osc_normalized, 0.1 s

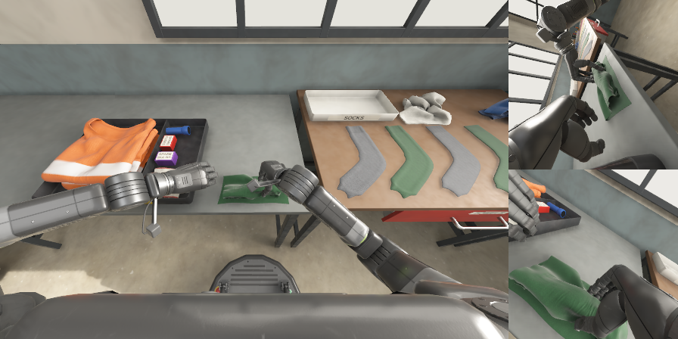R 400 -29 39, 6 20 -98, 98 18 9, 37, tips 21 4 124, 22 58 128, 3 54 128, -13 54 122, -27 49 109. L 382 169 80, 58 0 -81, -17 98 -12, 35, tips 15 -22 124, 21 -72 125, 4 -72 125, -12 -72 122, -28 -74 109. Base. Head 0 52. Camera 90 2 561, 58 0 -82, 0 -100 0

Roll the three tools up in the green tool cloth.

[-0.011, -0.001, -0.009, 0.004, 0.015, 0.000, 0.53, 0.000, 0.000, 0.000, 0.000, 0.000, 0.000, 0.000, 0.000, 0.000, 0.000, 0.000, 0.000, 0.000, 0.000, 0.000, 0.000, 0.000, 0.000, 0.000, 0.000, 0.000, 0.27, 0.000, 0.000, 0.000, 0.000, 0.000, 0.000, 0.000, 0.000, 0.000, 0.000, 0.000, 0.000, 0.000, 0.000, 0.000, 0.000, 0.000, 0.000, 0.000, 0.000]
